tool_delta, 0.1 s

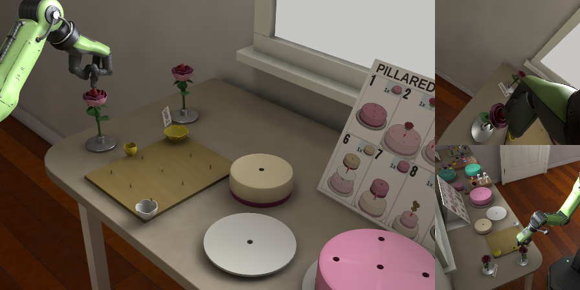R -287 568 1194, 0 100 1, 73 -1 69, 0, tips 21 44 80, 17 47 124, 6 44 74, -10 40 66. Base. Camera 734, 0 52 85, 100 0 0

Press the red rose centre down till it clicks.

R494494473501499504500t500500500i499504501m500499501r500500500 B500500500
